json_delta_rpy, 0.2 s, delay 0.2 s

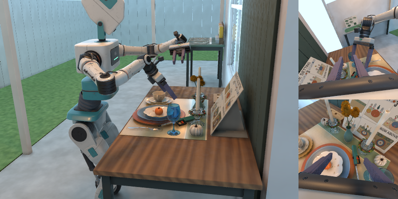R 486 -137 189, 49 36 -79, 50 -86 -8, 118. L 530 -20 352, -3 -92 -38, -98 10 -16, 38. Base. Camera 611 -1765 679, -14 94 -31, 99 14 -3

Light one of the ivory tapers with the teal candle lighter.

{"right": {"position": {"x": -13.3, "y": 3.7, "z": 10.4}, "rotation": {"roll": 2.5, "pitch": -2.1, "yaw": 7.4}}, "left": {"position": {"x": 0.4, "y": -0.1, "z": -28.6}, "rotation": {"roll": 4.8, "pitch": -5.9, "yaw": -1.9}}}
